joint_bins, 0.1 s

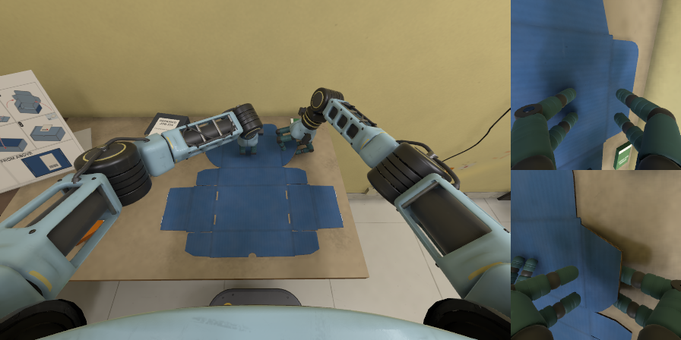R joints 62 11 -57 32 75 -75 101, 610 -117 13, 0 38 -93, 1 -93 -38, 36, tips 19 -26 111, 19 26 111, -19 26 110, -19 -26 111. L joints 66 7 -85 58 42 -63 -118, 637 25 33, 50 1 -86, 86 2 50, 50, tips 19 33 131, 19 -33 131, -19 -33 131, -19 34 131. Torso joints 673. Base. Head 0 56. Camera 123 0 601, 56 0 -83, 0 -100 0

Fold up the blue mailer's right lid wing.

129 128 128 131 127 126 132 75 128 128 128 128 128 128 128 128 128 128 129 128 128 128 128 128 128 128 128 139 128 128 128 128 127 128 128 128 128 128 128 128 128 128 128 128 128 128
